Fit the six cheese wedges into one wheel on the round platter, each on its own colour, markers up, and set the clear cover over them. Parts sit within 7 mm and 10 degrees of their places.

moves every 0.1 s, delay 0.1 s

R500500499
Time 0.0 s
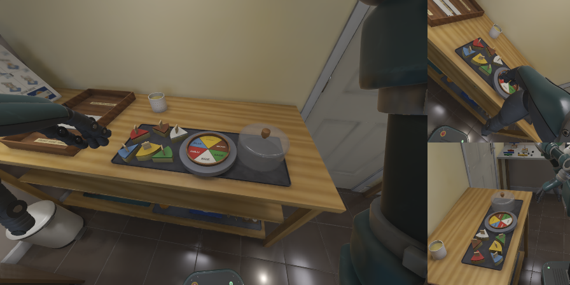C545 R449542277500600499493501600096t515488623i521606624m504606625r487607622l472604602e528486282

Re498505506
Re494512515
R499500499e490517521
Re489519521
hold
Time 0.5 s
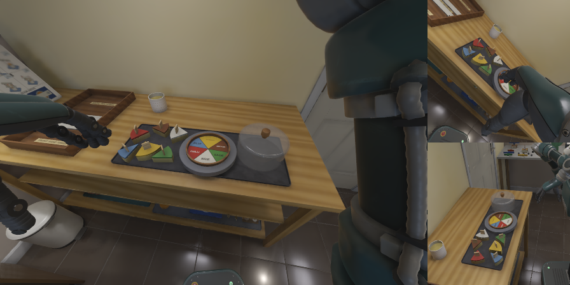C545 R449542277500600499493501600096t515488623i521606624m504606625r487607622l472604602e526491287

Re496506506
hold
hold
hold
B500501500
B502506500
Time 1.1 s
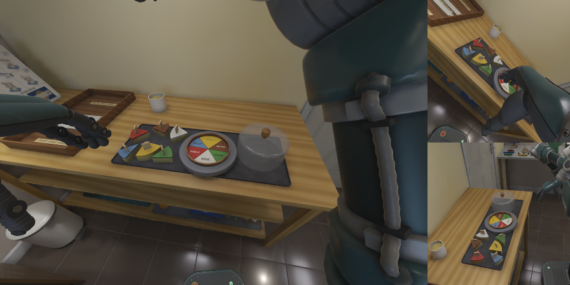C545 R449542277500600499493501600096t515488623i521606624m504606625r487607622l472604602e524494291

B506516499
B510528498
B514538497
B517547496
R498500499 B520553496
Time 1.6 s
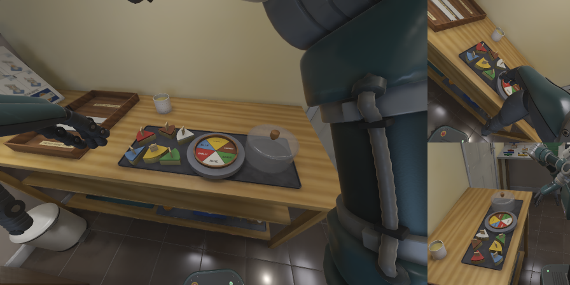C545 R448542277500600499493501600096t515488623i521606624m504606625r487607622l472604602e524494291

B522558496
B522560496
B522560495
B521558495
B520554496
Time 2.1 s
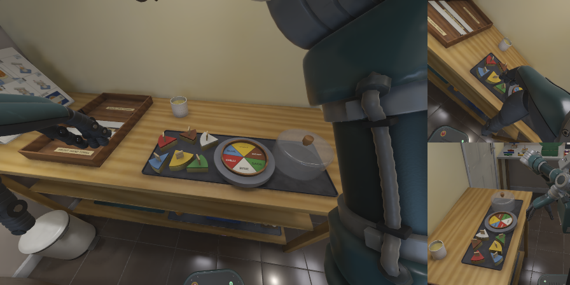C545 R449542277500600499493501600096t515488623i521606624m504606625r487607622l472604602e527494290

B518548497
B515541497
B512532497
B508521498
B504510499
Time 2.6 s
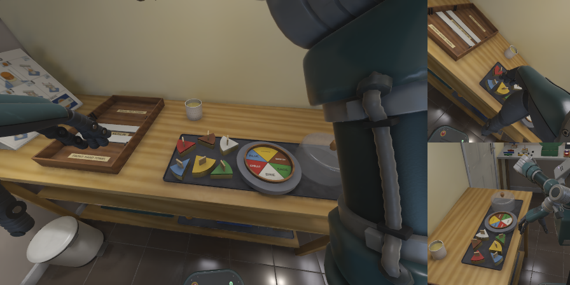C545 R449542276500600499493501600096t515488623i521606624m504606625r487607622l472604602e526494290

hold
hold
hold
hold
hold
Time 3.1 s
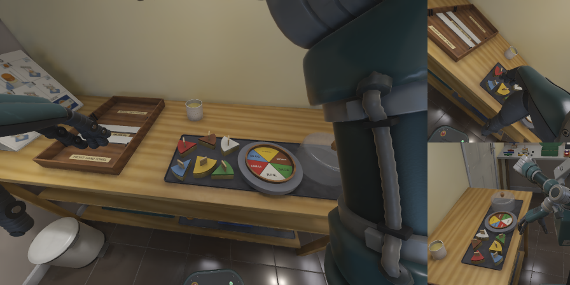C545 R449541277500600499493501600096t515488623i521606624m504606625r487607622l472604602e523494291

B500500500
hold
Re499497502
Re499494503
Re498491503
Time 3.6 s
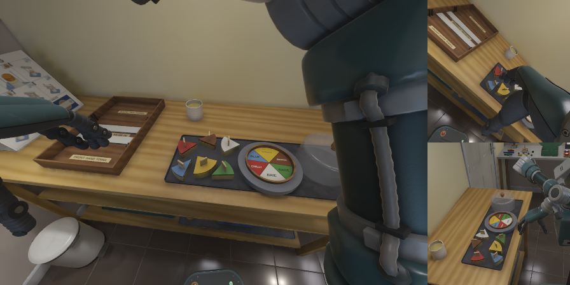C545 R449543277500600499493501600096t515488623i521606624m504606625r487607622l472604602e523495291

R499502499e498490504
Re497488504
Re497487505
R500500498e496486505
Re496485505
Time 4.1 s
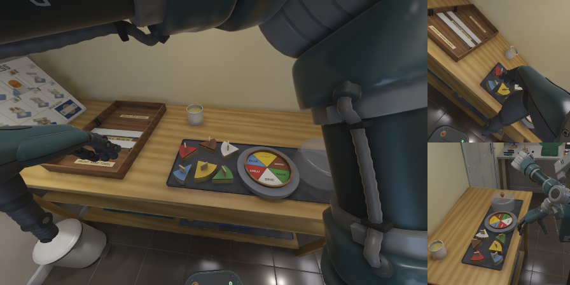C545 R449551277500600499493501600096t515488623i521606624m504606625r487607622l472604602e522497293

Re495485505
Re495485505
Re495485505
Re495485505
Re494485504
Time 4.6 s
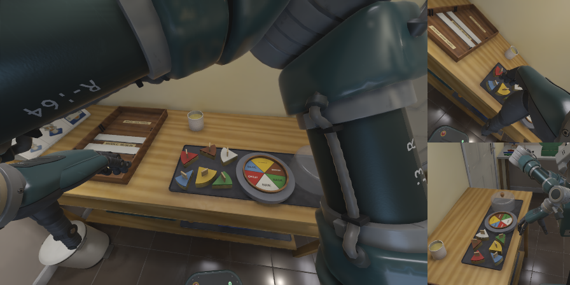C545 R449562277500600499493501600096t515488623i521606624m504606625r487607622l472604602e519500295

Re494486504
R500500498e495487504
Re495489503
Re496491502
R500499498e497493502
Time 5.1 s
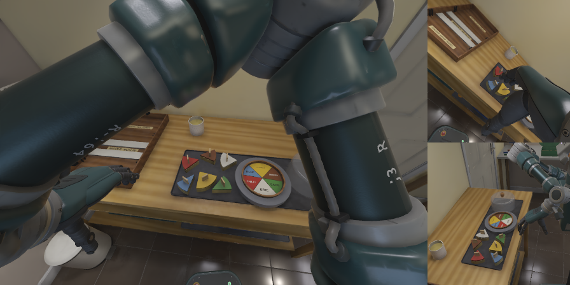C545 R449572277500600499493501600096t515488623i521606624m504606625r487607622l472604602e516503297

Re498495502
R500499499
hold
hold
hold
hold
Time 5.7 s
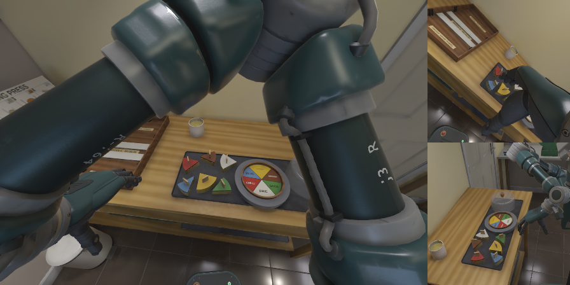C545 R449575277500600499493501600096t515488623i521606624m504606625r487607622l472604602e515504298

Rr500497501
Ri501500500m501500500r500476499l501488505
Ri502500500m502500500r501442481l505457504
Ri502500500r502442455l507438480
Rr503465451l505452456
Rl502481459
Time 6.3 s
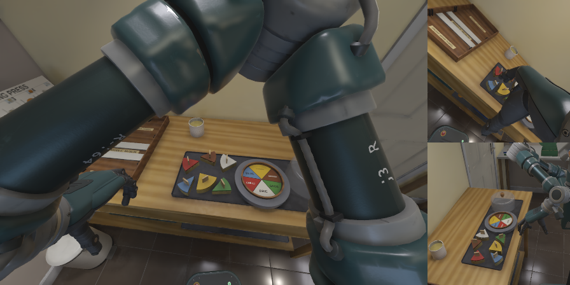C545 R449575277500600499493501600096t515488623i523605624m506606625r489549600l476558604e515504297

Rl500499478
Rr500500495l501501493
R500501500t500504501i500493501m500496500r500501496l501501496e501497499
R501504505500503500500t500509501i500488501m500491500e503492495
R503509513500506500500t500511501i500486500m500488500e504491494
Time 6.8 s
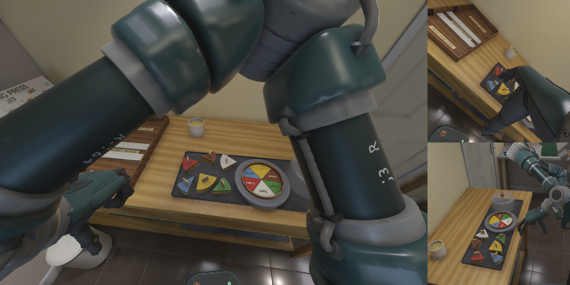C545 R449575277500600499493501600096t515489623i523603625m506605625r490540568l479539561e515503297

R505516524500511500500t500513500i501488500m500488500e504499500
R507522533500516500500t500512500i501488500m500488500e502514512
R509527541500519500500t500512500i500487500m500488500e501525521
R509529545501521500500t500513500i500488500m501488500e502538529
R509530545501521500500t500512500i500488500m501488500e504550534
